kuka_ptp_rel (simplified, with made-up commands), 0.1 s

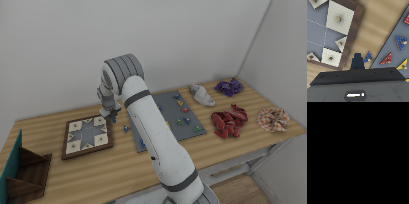R joints -19 47 91 0 42 -8, 623 192 879, 0 0 -100, 45 -89 0, 0. Torso joints 541. Base. Camera 3 127 1577, 70 -21 -68, -29 -96 0

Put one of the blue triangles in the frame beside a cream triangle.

; hold
